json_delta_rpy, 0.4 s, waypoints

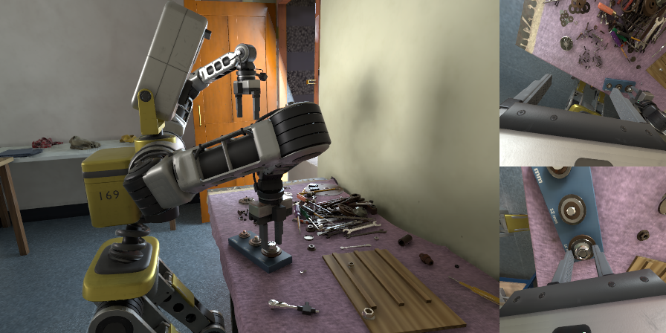R 319 -91 62, 0 0 -100, 93 37 0, 36. L 340 271 373, 0 0 -100, 31 -95 0, 110. Base. Camera 120 -818 472, 19 95 -25, 98 -21 -4

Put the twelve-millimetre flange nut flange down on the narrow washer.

{"right": {"position": {"x": 1.2, "y": -2.0, "z": 21.2}, "rotation": {"roll": 0.0, "pitch": 0.0, "yaw": -0.5}, "grip": 0.26}, "left": {"position": {"x": -0.5, "y": -0.5, "z": 0.4}}, "base": {"forward": -0.5, "left": 0.1, "turn_left": 0.0}}
